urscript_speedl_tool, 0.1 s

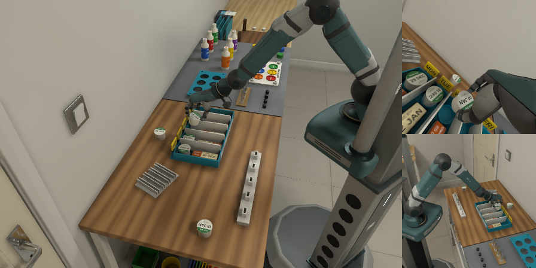R -33 759 992, -22 97 3, -95 -23 20, 27, tips 15 17 124, 15 74 126, 6 45 63. Base. Camera 866, -1 65 76, 100 1 0

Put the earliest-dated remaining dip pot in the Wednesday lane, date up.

speedl(in_tool([0.000, -0.007, 0.036, 0.00, 0.00, 0.00]), a=5)
rq_move(224)
set_thumb([0.000, 0.000, 0.000])
set_index([0.000, 0.000, 0.000])
set_middle([0.000, 0.000, 0.000])
set_base([0.000, 0.000, 0.00])
